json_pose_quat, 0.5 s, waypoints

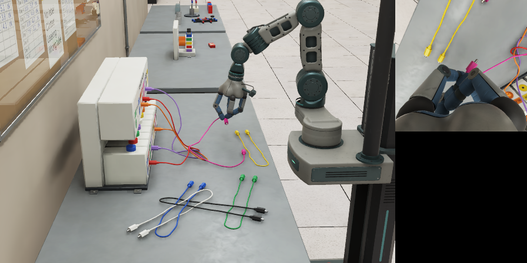R 374 -213 89, 16 -2 -99, 98 -7 16, 0, tips 0 5 148, -23 0 94, 0 20 156, 16 0 121. Base. Camera 565 1698 789, -3 -93 -37, -100 4 -1
{"arm": {"position": [0.374, -0.213, 0.089], "rotation": [0.062, 0.731, 0.677, 0.052], "gripper": 0.000, "thumb": [0.000, 0.005, 0.148], "index": [-0.023, 0.000, 0.094], "middle": [0.000, 0.020, 0.156], "ring": [0.016, 0.000, 0.121]}, "base": [0.000, 0.000, 0.000]}

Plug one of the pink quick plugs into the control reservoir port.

{"arm": {"position": [0.406, -0.244, 0.094], "rotation": [0.056, 0.934, 0.331, 0.121], "thumb": [0.000, 0.006, 0.147], "index": [-0.024, 0.000, 0.098], "middle": [0.000, 0.006, 0.148], "ring": [0.025, 0.000, 0.105]}}
